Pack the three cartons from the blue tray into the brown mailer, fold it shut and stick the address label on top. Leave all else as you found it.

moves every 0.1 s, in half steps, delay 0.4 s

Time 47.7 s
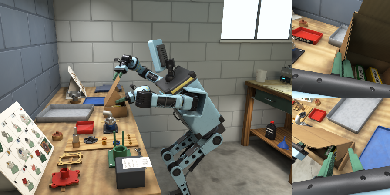C516 R435592711464573441420509560036e492592800 L442621648406525477476497597002e495598584

R476482475503466490506
R480484469505466490500
R484486463505466490507
R492492456504466488500
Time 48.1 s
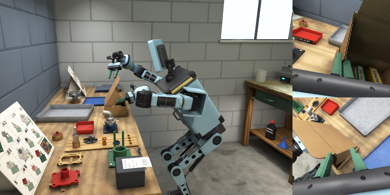C516 R429587706488577437408516537045e482589788 L442621648406525477476497597002e495598584

R502496448504466488507
R511502436503466490500
R519508436503468490504
R528514449503474490500
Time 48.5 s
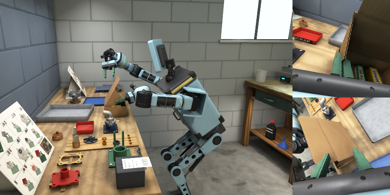C516 R425584699511578439403523512058e474584770 L442621648406525477476497597002e495598584

R537518467502482495500
R538524488501492497500
R537530503e500524558
R531540508
